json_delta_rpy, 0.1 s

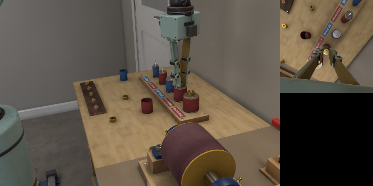R -25 -725 908, 1 1 -100, 41 -91 0, 24. Base. Camera -929 -315 1300, 88 -24 -41, -29 -95 -6

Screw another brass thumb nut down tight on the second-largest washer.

{"arm": {"rotation": {"roll": -0.1, "pitch": -0.2, "yaw": -8.4}, "grip": 0.09}}
